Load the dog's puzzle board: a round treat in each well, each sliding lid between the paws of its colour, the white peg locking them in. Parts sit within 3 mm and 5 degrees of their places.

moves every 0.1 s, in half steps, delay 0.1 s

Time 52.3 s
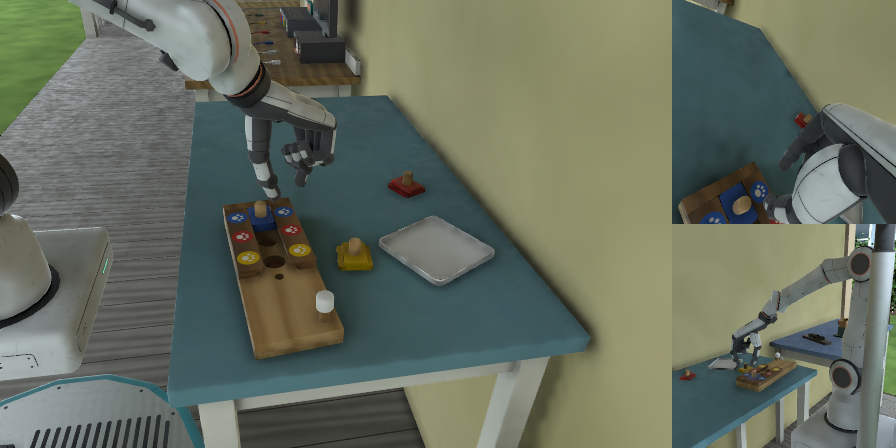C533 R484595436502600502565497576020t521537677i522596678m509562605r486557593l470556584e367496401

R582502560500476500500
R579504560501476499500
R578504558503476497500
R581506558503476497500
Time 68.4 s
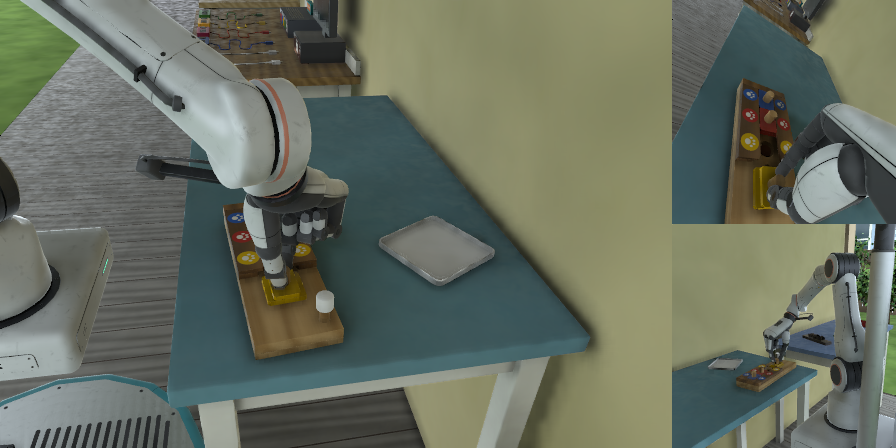C533 R485604389500600504518496598004t522548676i522584678m509564589r485561580l469560572e397499391

Rt500499500i500501500
Rt500498500i500502500
Rt500498500i499502500
R504498502t500494500i499506500m500499502r500499502l500499502
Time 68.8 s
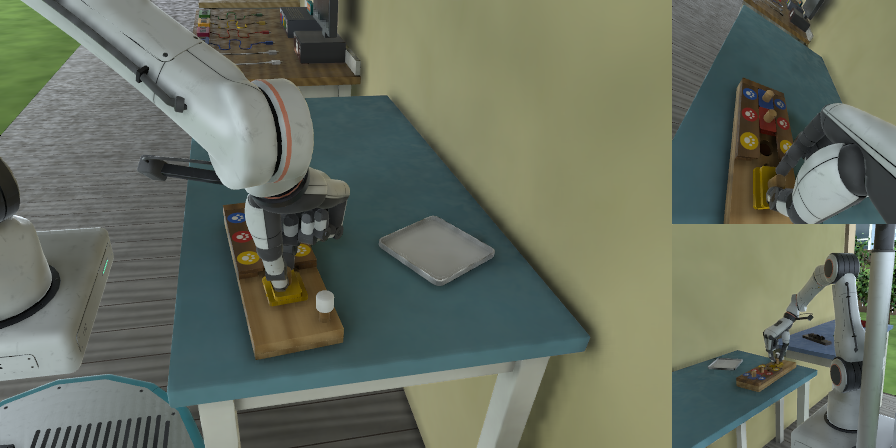C533 R485604389500600503518497598008t521546676i522586678m509564589r485561580l469560572e398499391

R511498503t500492500i499509500m500500503r500500505l500500504
R514498503m500498509r500499506l500499505
R513498502m500499506r500499504l501497508
R507498502m499499509r501496506l502496505
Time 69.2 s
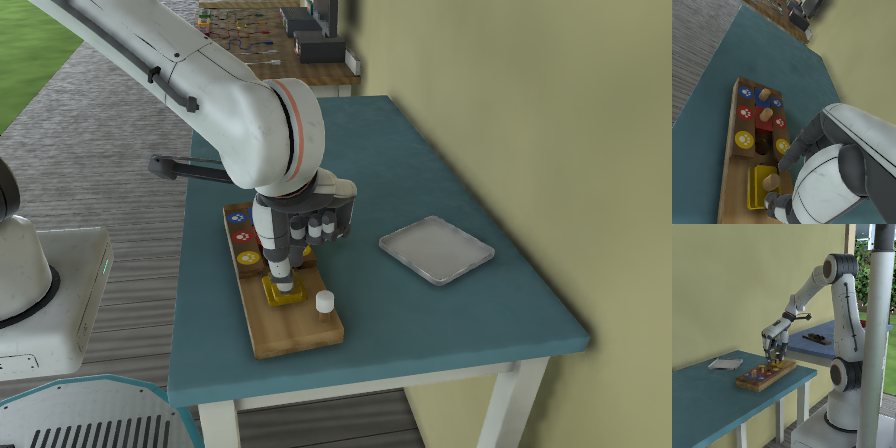C533 R488604390500600503518497598019t521538676i521595678m510562595r485560585l468558577e399500390

Rm499500508r500497505l501498504
Rm500500507r500498505l501500503
hold
Rm500500502r500500503
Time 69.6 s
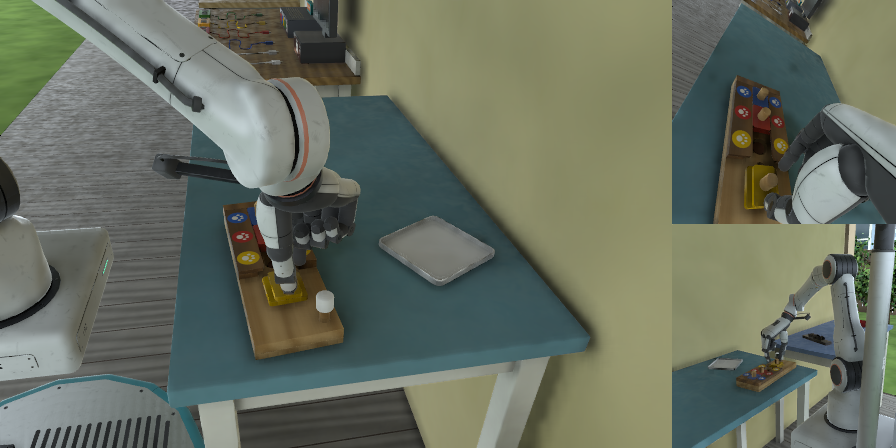C533 R488604390500600503518497598020t521538676i521596678m509562604r486557592l470555584e400500390

R497498508
R495498518
R492498527
R489498532
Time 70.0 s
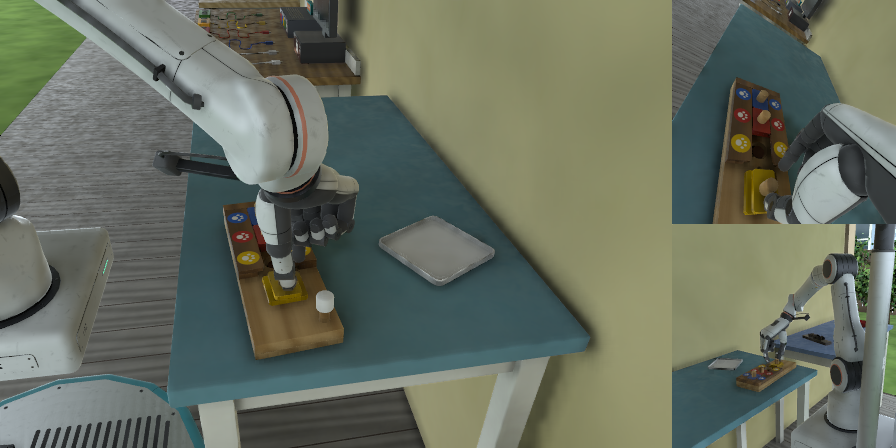C533 R488604393500600504518497598020t521538676i521596678m509562605r486557594l470556584e399500391

R486500535
R485500539
R483498543
R482498548
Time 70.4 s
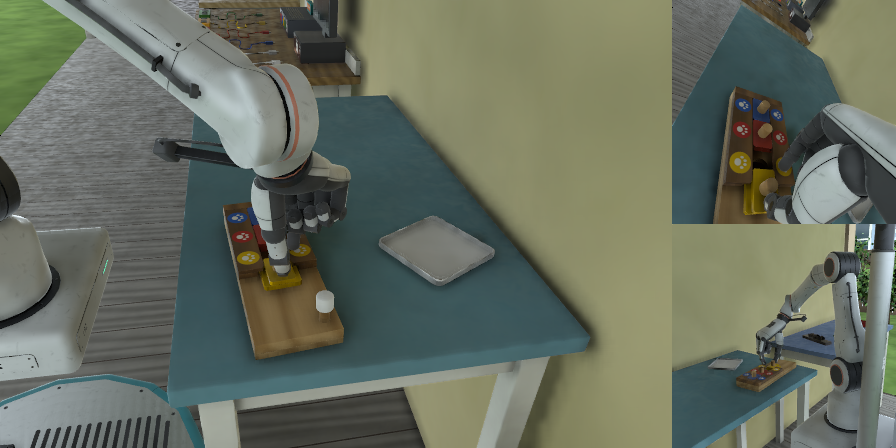C533 R485604401500600503518497598020t521538676i521596678m509562605r486557594l470556584e396498394

R485498539
R491498525
R497498511
hold
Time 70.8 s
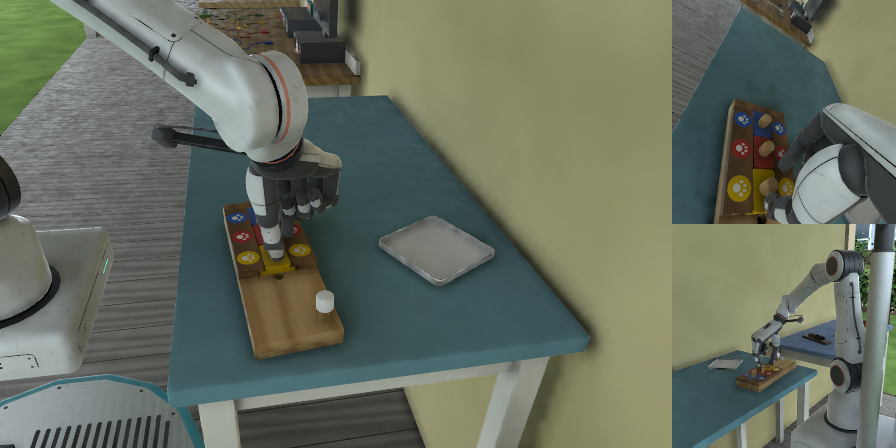C533 R482604408500600503518497598020t521538676i521596678m509562605r486557594l470556584e391497396

hold
hold
R500486497
R502472493
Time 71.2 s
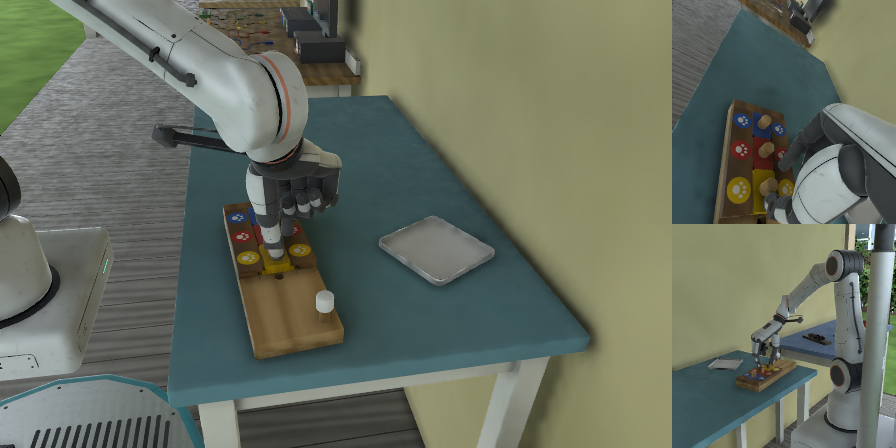C533 R482604408500600503518497598020t521538676i521596678m509562605r486557594l470556584e391497396

R507460482500504500500
R514456465500508500500
R525468443500516500500
R537488426500520500500
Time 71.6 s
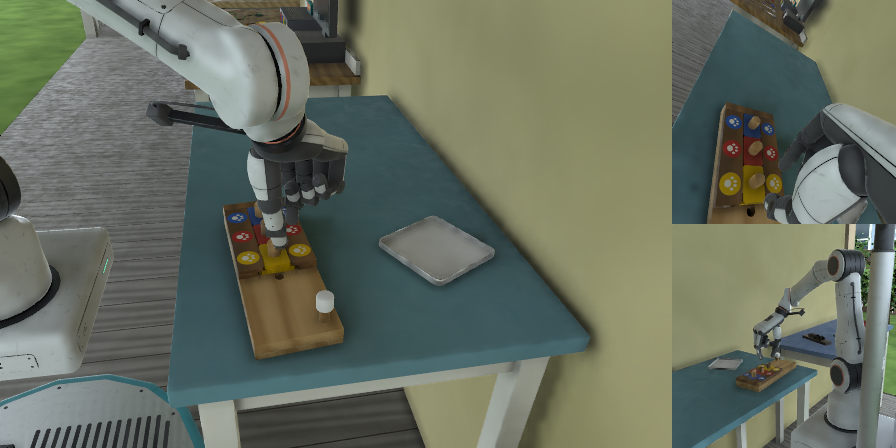C533 R485595403501600504522496597020t521538676i521596678m509562605r486557594l470556584e390497396

R542498416500522500500
R539498419500524500500
R536502424499522499500
R533506433499518499500
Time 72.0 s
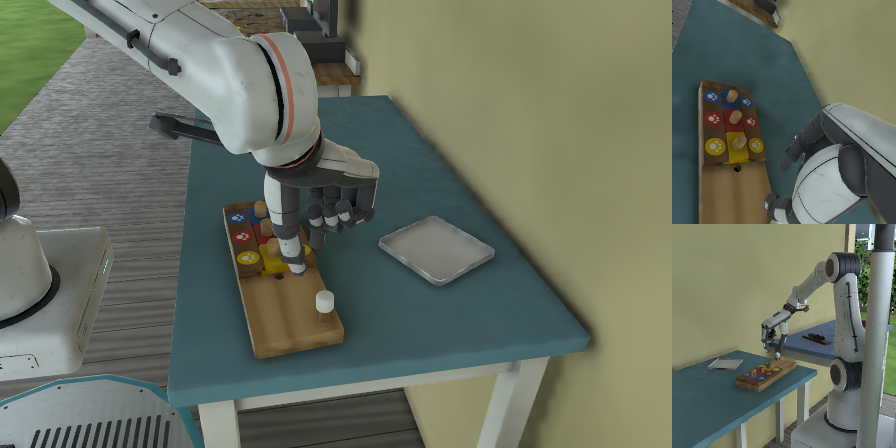C533 R494594385501600504539496592020t521538676i521596678m509562605r486557594l470556584e396499391

R525508451497514500500
R515506469497510500500
R505502487
hold
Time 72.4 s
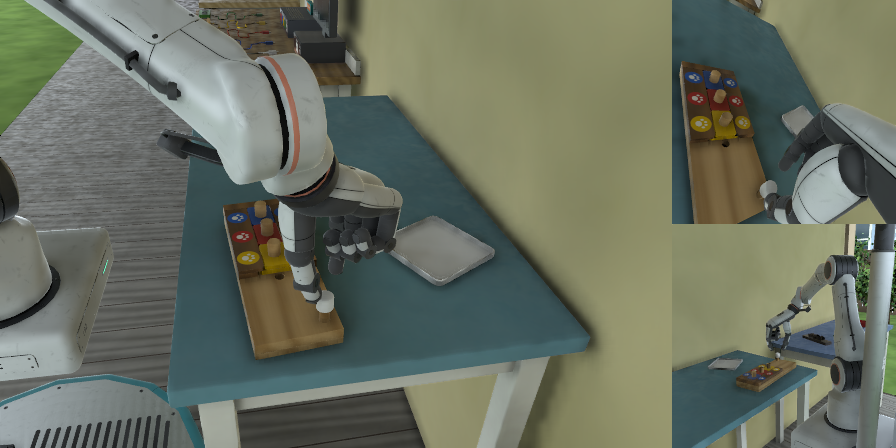C533 R499596375500600504547496588020t521538676i521596678m509562605r486557594l470556584e401501387

hold
hold
hold
R500508500t500502500i500497500
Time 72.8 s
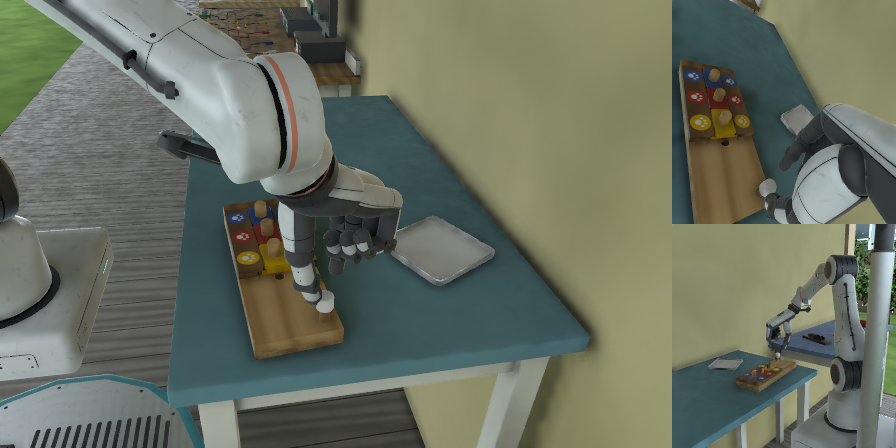C533 R499596375501600503547497588020t521538676i521596678m509562605r486557594l470556584e401501387

R500516503500502497500t500507500i500492500
R500526503t500500501i500498500
R499528501500500500500t500504500i500495499m500500498r500501498l500500499
R499528501t500501500i500497500m499500500r500501500l500500501
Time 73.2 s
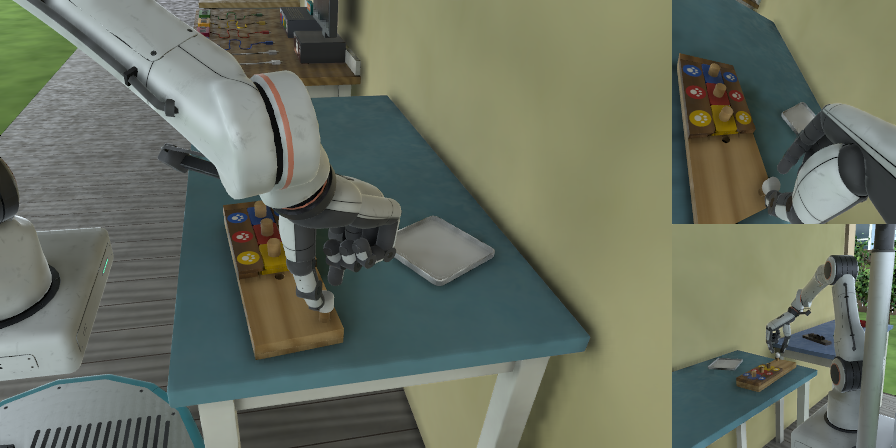C533 R499600376502600503548496588014t521541677i522591678m509562605r486557594l470556584e401501387

R497520500t500505500i500496500m500500501l500500501
Rt500504500i500496500r500500501
Rt500505500
R499498501t500502499i500497499m500500499l501500499
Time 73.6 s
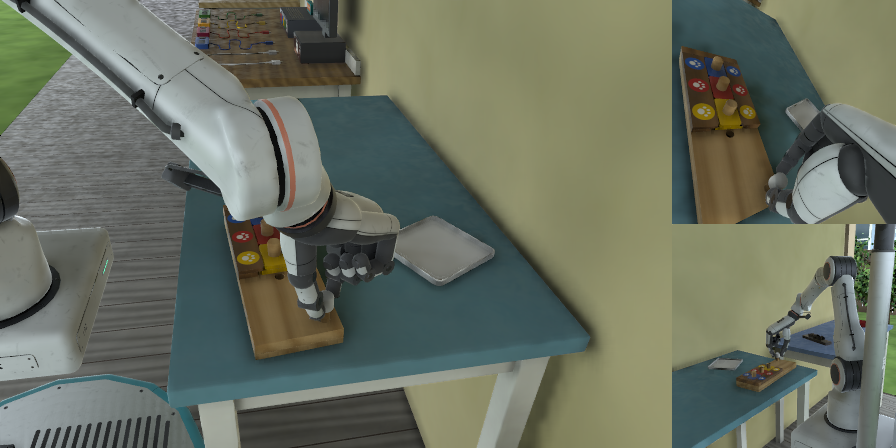C533 R499604376501600503548496588007t521545677i522587678m509562606r486557594l469556585e403501386

Rt500505498i501494498m500500497r500500497l501500497
Rt501509497i502491497m500499495r500500496l501500496
Ri501492498m500500495r500500496l501501496
Rm500500495r500500496l501501496
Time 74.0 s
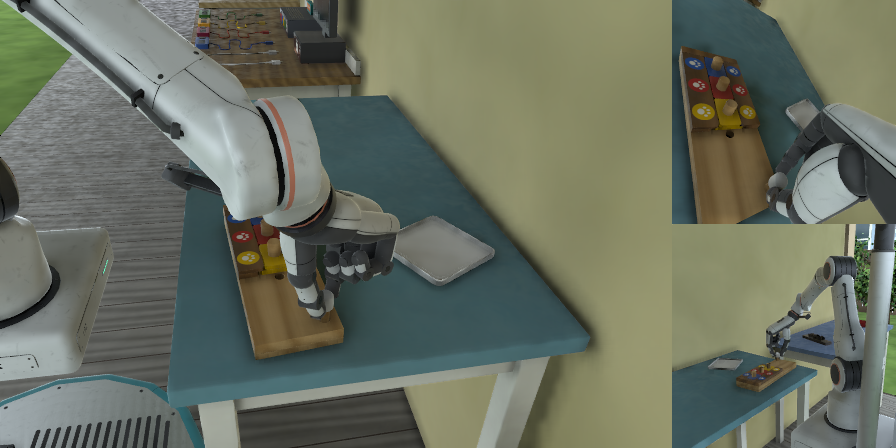C533 R499604376502600503548496588005t521547676i523585677m509561602r486557591l470556581e403501386

Rm500500495r500500496l501501497
Rm500500496r500501496l500501497
R500488500m500500496r500501496l500501497
R500478500m500500496r500501496l500501497
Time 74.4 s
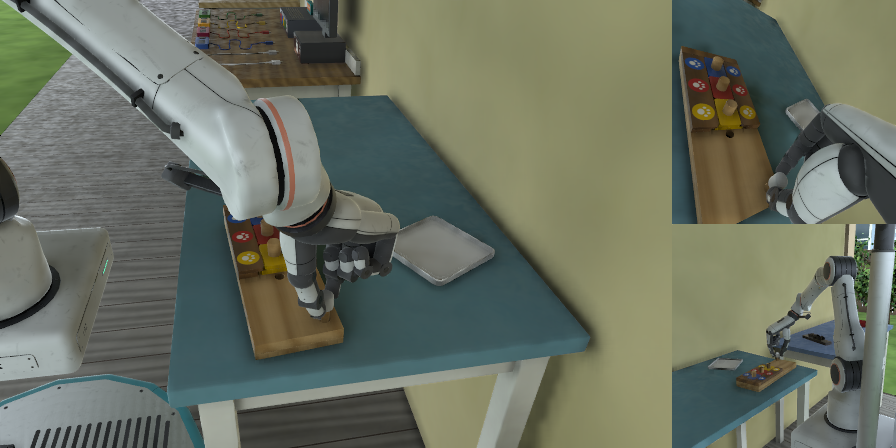C533 R499604376502600503548496588005t522547676i522585678m509562596r486558585l470558577e403501386

R497470500m500500496r499501496l500501497
R496468501m500501496r499501497l500501497
R494466506
R490466512m500502498r500502498
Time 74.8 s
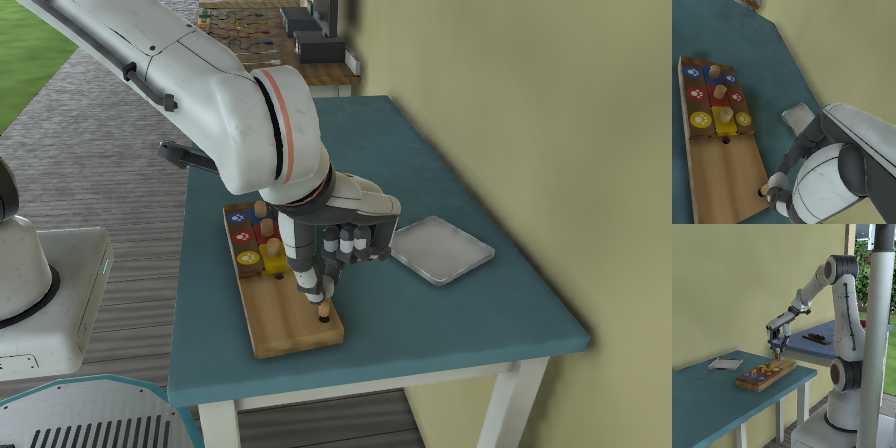C533 R499597376502600503548496588006t522547676i522585678m510563591r486559581l469559573e401501387

R474478533
R458492551
R451498561
R451498561
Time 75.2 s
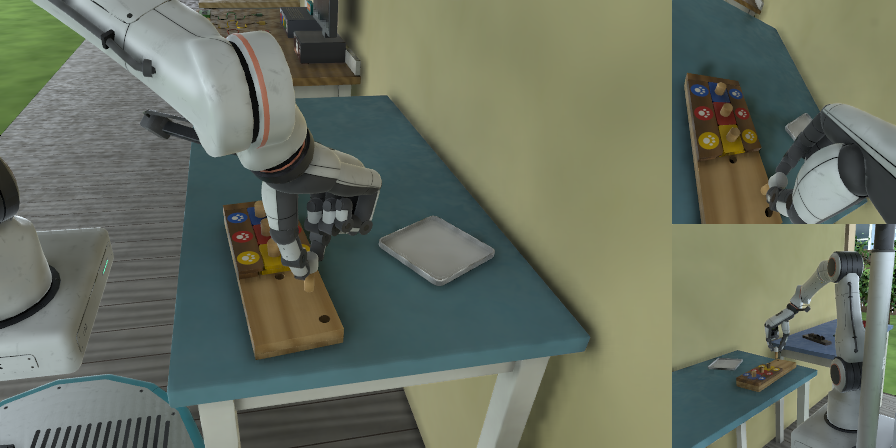C533 R493594384502600503548496588007t522547676i522585678m510564589r486560580l469559572e394498392

R455504557
R461510549
R475518532
R490522512
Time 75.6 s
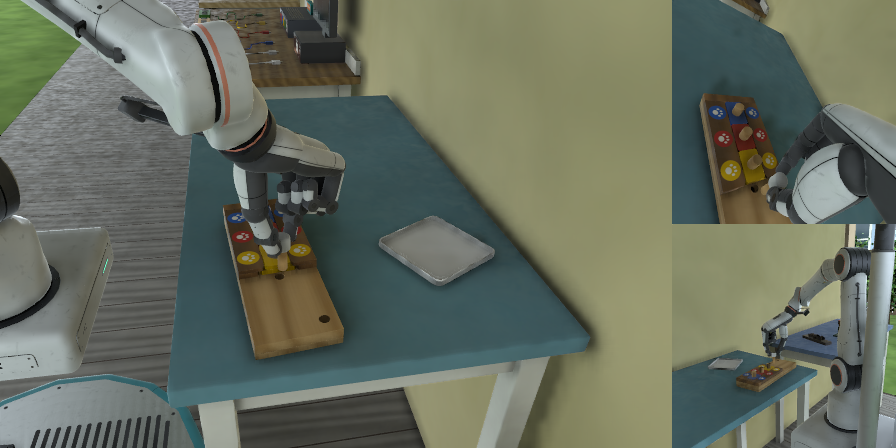C533 R483595396502600503548497588007t522547676i522585678m510564589r486560580l469559572e382496398

R497516503
hold
hold
R499504501
R497510503
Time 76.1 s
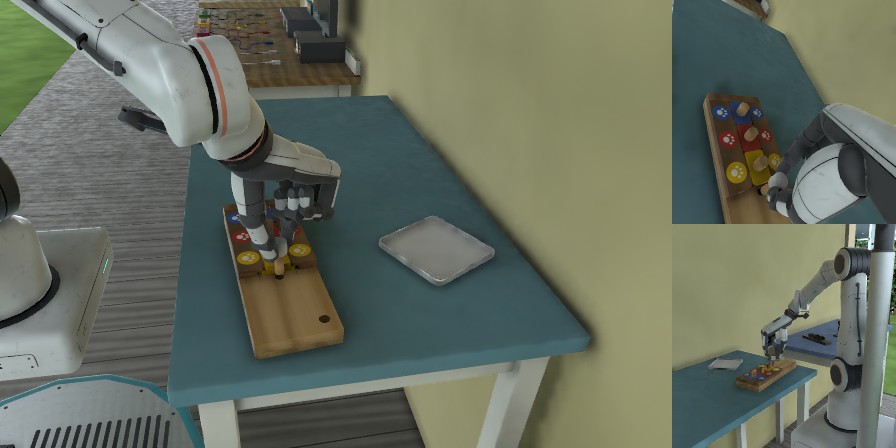C533 R483598396502600503548496588007t522547676i522585678m510564589r486560580l469559572e382496398

R497514503
R499512501
R500506500
hold
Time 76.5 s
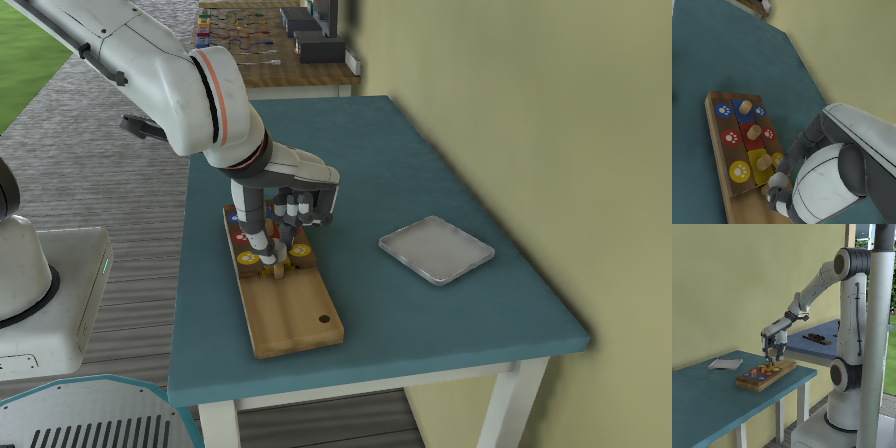C533 R482601397502600503548496588007t521547676i522585678m510564589r486560580l469559572e383496398

hold
R500504500
R500510500
R499514501
